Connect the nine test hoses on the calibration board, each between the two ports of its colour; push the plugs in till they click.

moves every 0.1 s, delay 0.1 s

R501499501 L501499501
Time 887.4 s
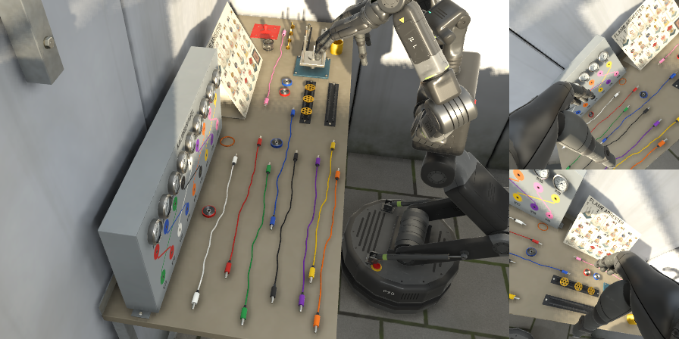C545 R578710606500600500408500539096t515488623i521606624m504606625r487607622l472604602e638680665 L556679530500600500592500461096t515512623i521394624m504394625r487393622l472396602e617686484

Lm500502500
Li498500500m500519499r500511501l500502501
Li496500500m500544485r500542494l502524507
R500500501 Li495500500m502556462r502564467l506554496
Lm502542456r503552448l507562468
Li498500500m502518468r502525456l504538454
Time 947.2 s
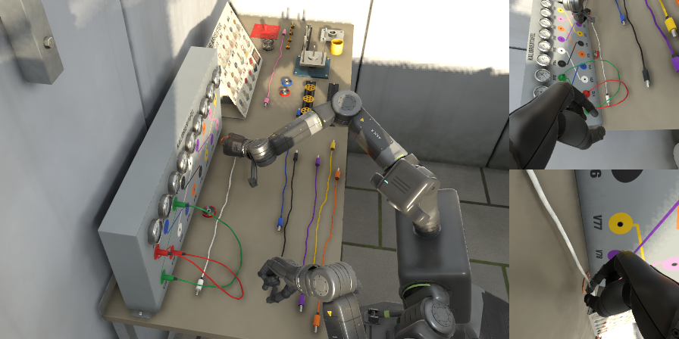C545 R484791565510564576402495518003t514534624i516559625m507545563r490543556l478541551e571744560 L506756403445582486525500403009t515470625i515436625m506457574r490460566l479461559e557756324

B499440500
B499440500
B500445500
B500455501
B500468500
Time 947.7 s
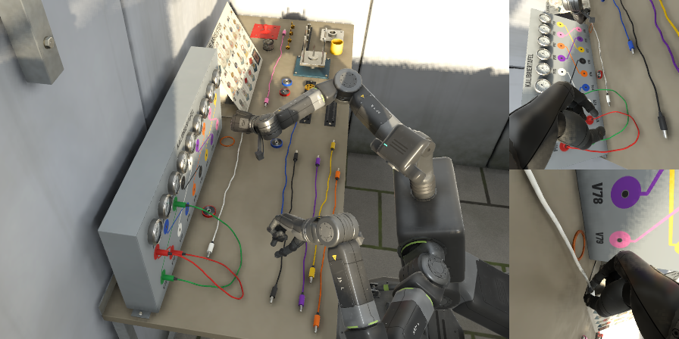C545 R489791596510564576402495518003t514534624i516559625m507545563r490543556l478541551e576744589 L512755434444582485525500403009t515470625i515436625m506457574r490460566l479461559e563757353

B500484500
hold
hold
hold
hold
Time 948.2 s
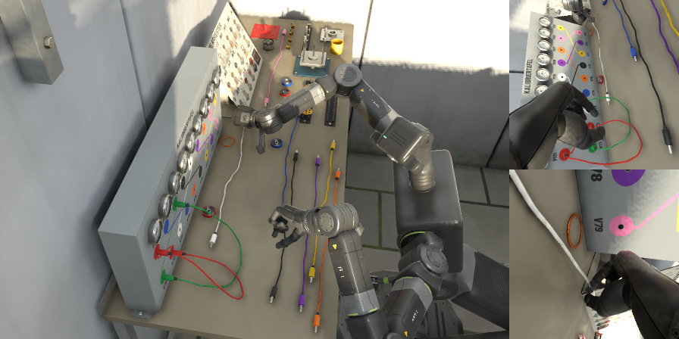C545 R490791600510564576402495517003t514534624i516559625m507545563r490543556l478541551e577744597 L513755438445582485525500403009t515470625i515436625m506457574r490460566l479461559e565757361

hold
hold
Rt501513496
hold
hold
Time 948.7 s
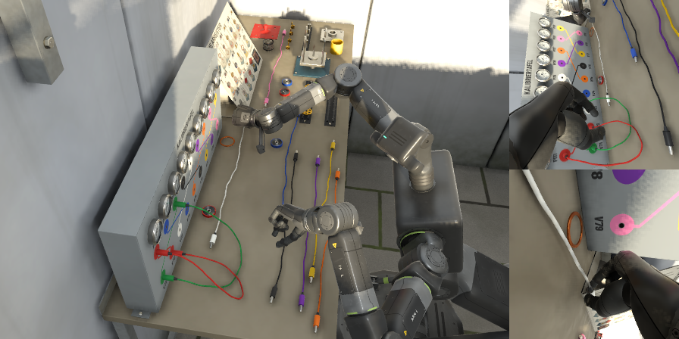C545 R490792601510564576402495518003t514534624i516559625m507545563r490543556l478541551e577744597 L513755439444582485525500403009t515470625i515436625m506457574r490460566l479461559e564757362

hold
R502499501 L497502504500497501500
R503499502 L492505509499494502500
R505499503 L485511518498488502500
R507499505 L479514524497484503500
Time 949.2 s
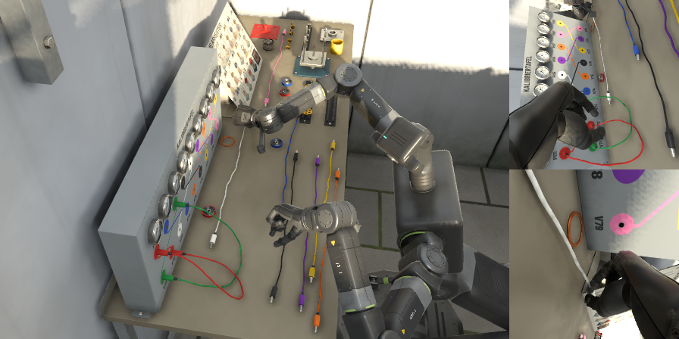C545 R490791601510564576402495517002t514534624i516559625m507545563r490543556l478541551e578745597 L511757441444581482530499405009t515470625i515436625m506457574r490460566l479461559e563756363

R508500506 L474518529497481504500
R508500506 L472519530497479505500
R508499505 L471520531497478506500
R508498505 L471519530497478506500e467488546
R509498505 L471519530497479505500
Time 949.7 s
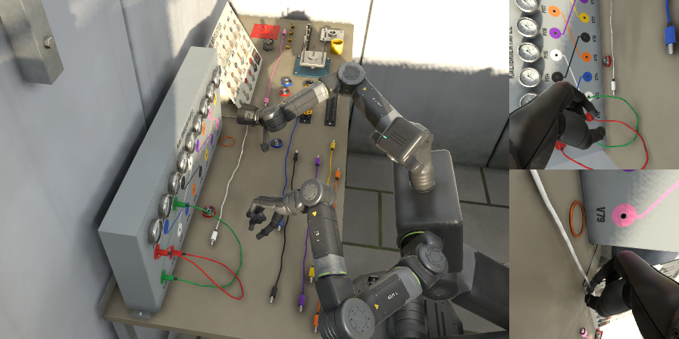C545 R494792604510564576402495517002t514534624i516559625m507545563r490543556l478541551e581745600 L497766454449576460560498420009t515470625i515436625m506457574r490460566l479461559e548751378

R509499504 L471519530497479505500
R509500505 L471520530497479505500
R508500505 L470520530496479505500
R508499505 L470520529496479505500
R508498504 L470519528497479505500e484503562
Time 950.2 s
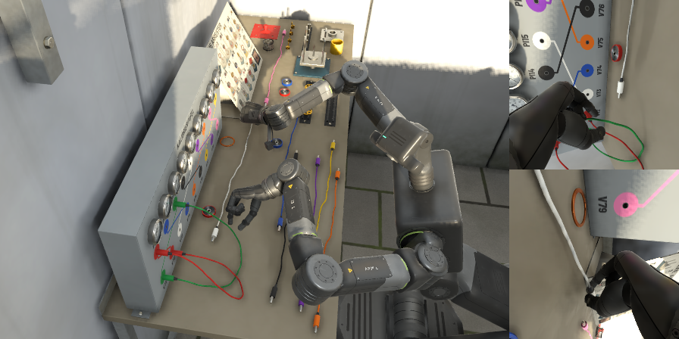C545 R497792606510564576402495517002t514534624i516559625m507545563r490543556l478541551e584745603 L483776468461570440584500446009t515470625i515436625m506457574r490460566l479461559e534748403

R508498504 L471519527497479505500
R507498503 L473517525497481505500
R506499503 L479514519498485504500
R504499502 L486509512499490503500
R503498500 L493504505499495502500
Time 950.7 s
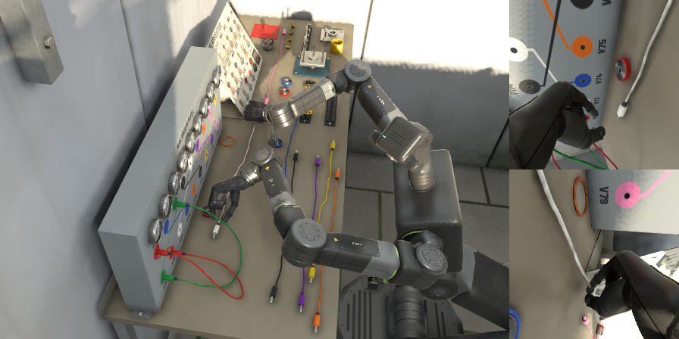C545 R500792609510564576402495517002t514534624i516559625m507545563r490543556l478541551e588746605 L471784480478565427597504474009t515470625i515436625m506457574r490460566l479461559e529751432

hold
hold
hold
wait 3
L501499497
hold
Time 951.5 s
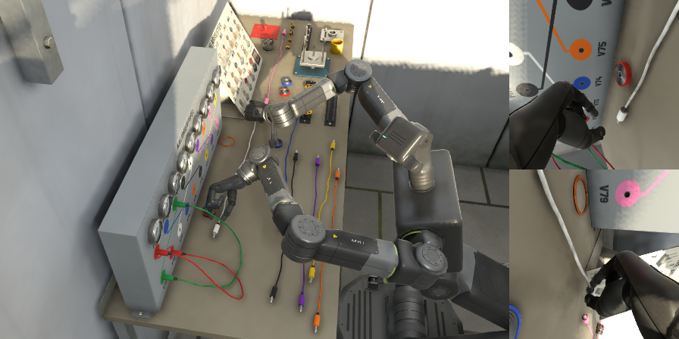C545 R501792609510564576402495518002t514534624i516559625m507545563r490543556l478541551e588746605 L470785481479564426597505477009t515470625i515436625m506457574r490460566l479461559e529753436

hold
L500499499
hold
hold
L501504500
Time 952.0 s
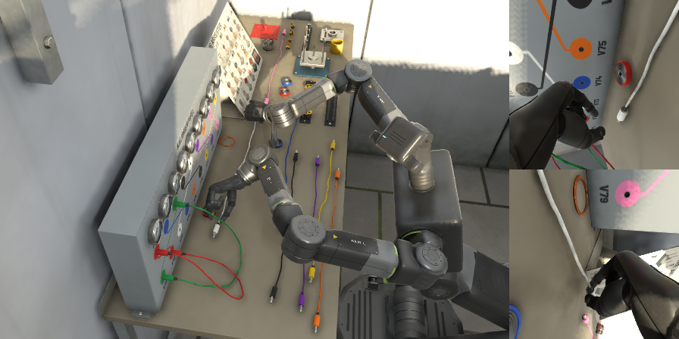C545 R501792609510564576402495518002t514534624i516559625m507545563r490543556l478541551e588746605 L470785481479564426597505477009t515470625i515436625m506457574r490460566l479461559e529753435

L500511502501500500500
L499520504
L499524504
L500524503
L501520501
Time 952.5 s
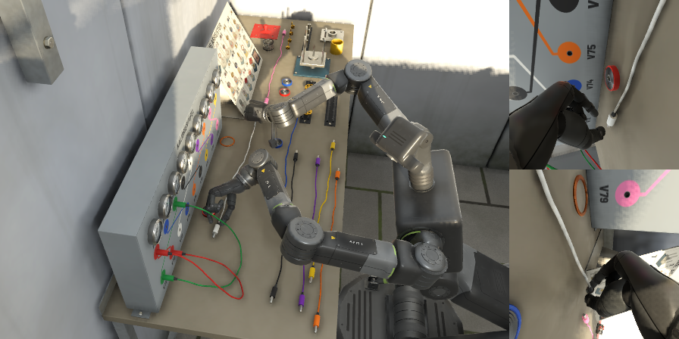C545 R501792609510564576402495518002t514534624i516559625m507545563r490543556l478541551e588746605 L469791482479564426597505477009t515470625i515436625m506457574r490460566l479461559e528757437

L501513500
L501507499e500502502
hold
hold
L500501498501500499500t503501500
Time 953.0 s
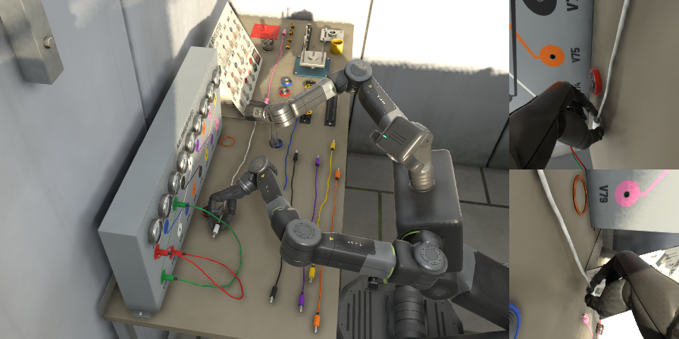C545 R501792609510564576402495518002t514534624i516559625m507545563r490543556l478541551e588746605 L469798483479564426597506477008t513470624i515436625m506457574r490460566l479461559e528759438

hold
Lt504501500
L501500498500500500500t503496500i501505500
L501499498
hold
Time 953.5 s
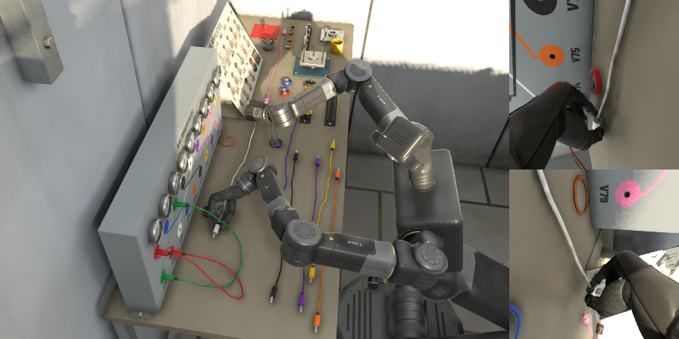C545 R501792609510564576402495518002t514534624i516559625m507545563r490543556l478541551e588746605 L469798483479565427597505477009t513470624i515437626m506457574r490460566l479461559e528759437

Lt502496500i501506500
Lt502496500i501506500
Lt501498500i500504499
Lt502492497i501509496m500500498r500500499l500500499
Lt502486495i502515494m500500497r500500497l500500497
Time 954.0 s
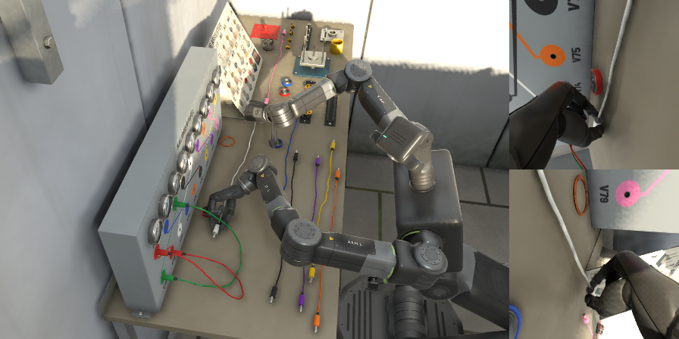C545 R501792609510564576402495518002t514534624i516559625m507545563r490543556l478541551e588746605 L469797483479565427597505477004t514467625i516440627m506457574r490460566l479461559e528759437

Lt503484495i503515494l501500497
L501499499t503482494i503517493m500500497r500500497
L501496500t504475490i505525489m500500497r500500497l501499498
R501498498 L502491501t504474489i505526488m500500497l500500498
R500497496500499500500 L502483502500501500500t503480493i503520492m500500497r500500497l500500498
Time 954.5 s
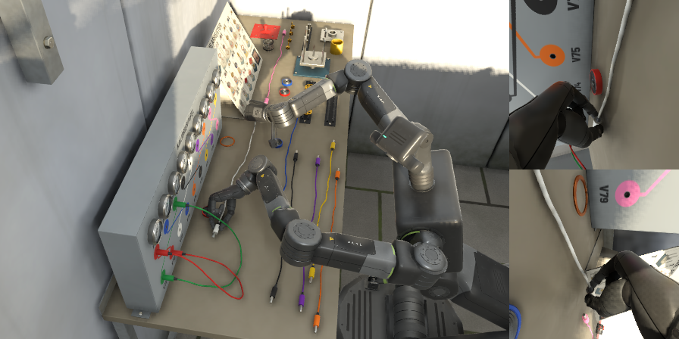C545 R501792609510564576402495518002t514534624i516559625m507545563r490543556l478541551e588746605 L469797483479565427597505477002t514466624i516442625m506456570r490460562l479461556e528759437

R500494491500497499500 L503477503500503499500t502488497i502512496m500500497r500500497l500500498
R498490481499493498500 L503474502500507498500m500500497l500499498
R496485471498488498500e499490495 L503475499500512496500t502487496m500500497r499499498l500499498
R494481461497484497500 L503477495500516494500m500500497r499499498
R493477455496481496500 L503478493500518493500
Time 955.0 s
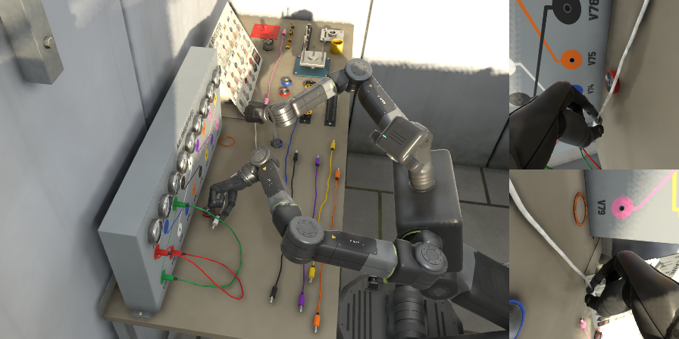C545 R499789603505565576400497509002t514534624i516559625m507545563r490543556l478541551e588744604 L470788484475565428595502468002t514466624i516442626m506456566r490460558l479460553e529754435

R493477453496480496500 L504479493500519493500m500499498r500499499l500499499
R493476454496480496500t503514495i502487495e497489492 L503480494500520493500e504490473
R493477454496480496500t503513496i502488496e495488490 L503480494500520493500
R493476454496480496500e494488489 L503480493500519494500m500500499r500499499l500499499
R492476453496480496500 L503480493500519494500
